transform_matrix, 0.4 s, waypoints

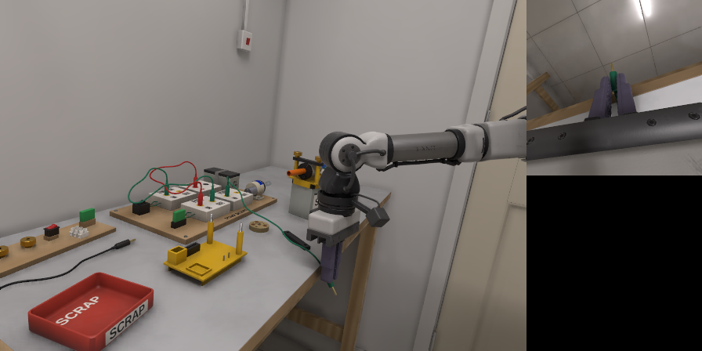R 531 -165 772, -5 1 -100, 16 99 0, 9. Base. Camera 377 411 1079, 46 -86 -23, -86 -49 10
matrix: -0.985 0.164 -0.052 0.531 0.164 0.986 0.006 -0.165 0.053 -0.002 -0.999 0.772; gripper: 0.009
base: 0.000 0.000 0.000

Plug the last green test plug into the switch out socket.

matrix: -0.985 0.164 -0.052 0.536 0.164 0.986 0.006 -0.165 0.053 -0.003 -0.999 0.834; gripper: 0.000
